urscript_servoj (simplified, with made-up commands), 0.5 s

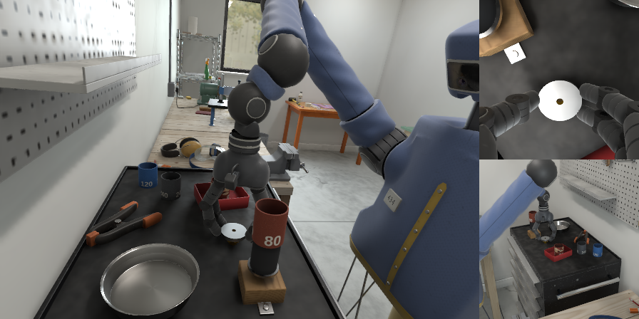R joints 137 15 -114 117 -59 36 -142, 594 50 40, 0 0 -100, 90 -44 0, 47, tips 0 -36 177, 15 34 178, -15 34 178. Torso joints 495. Camera 685 535 385, -16 -92 -36, -99 13 10
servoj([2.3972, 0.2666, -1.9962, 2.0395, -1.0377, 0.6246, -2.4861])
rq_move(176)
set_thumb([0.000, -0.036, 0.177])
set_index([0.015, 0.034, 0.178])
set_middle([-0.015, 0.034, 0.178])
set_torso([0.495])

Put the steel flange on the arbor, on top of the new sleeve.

servoj([2.4236, 0.2709, -1.9839, 2.0236, -1.0545, 0.6635, -2.5013])
rq_move(206)
set_thumb([0.000, -0.017, 0.171])
set_index([0.015, 0.019, 0.175])
set_middle([-0.015, 0.019, 0.175])
